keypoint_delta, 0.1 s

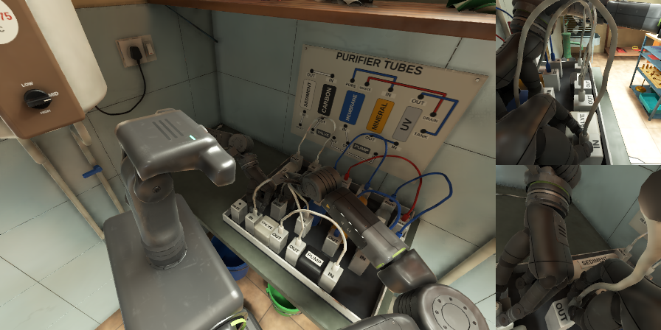R 110 563 493, -26 97 4, -4 -5 100, 3, tips 15 39 123, 25 56 125, 4 58 126, -10 43 56, -22 42 51. L 24 569 445, -21 80 -56, -91 5 42, 2, tips 20 -34 124, 16 -57 126, 6 -45 63, -10 -43 56, -22 -42 51. Base. Camera 1569, 0 65 76, 100 0 0

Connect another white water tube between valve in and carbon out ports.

R500500502499499504499499495t503516493i497493497m501491494r500499502l500499501 L500500500503500499495500503t499493498i501508498m500500500r500500500l501500500 B500500500
